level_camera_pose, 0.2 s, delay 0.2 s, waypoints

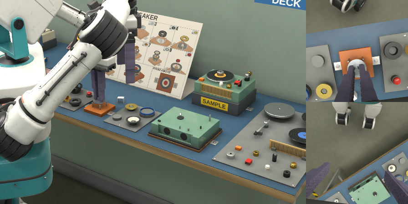R -79 564 1338, 0 100 0, -23 0 97, 128. L -197 809 1665, 0 100 0, -83 0 56, 12. Camera 1684, 0 45 89, 100 0 0
R480641585500600500477500597128 L451702666500600500417500556012

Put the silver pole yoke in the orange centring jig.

R480641585500600500476500597128 L451703666500600500417500556010
